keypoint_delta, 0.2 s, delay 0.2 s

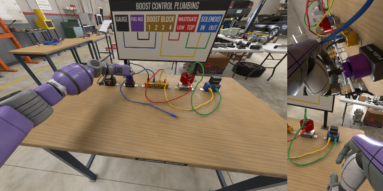R 433 188 186, -39 91 12, 28 0 96, 14, tips 17 27 106, 17 68 108, 6 44 74, -10 40 66. L -92 276 595, 27 37 89, -96 5 28, 1, tips 16 -36 106, 19 -57 108, 7 -46 62, -10 -44 56. Base. Camera 1229, 0 63 78, 100 0 0

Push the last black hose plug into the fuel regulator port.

R499500501502500505500500496t500500500i500500500m500500500r500500500 L498514502503501498494502501t505477485i505523483m500500500r500500500 B500500500
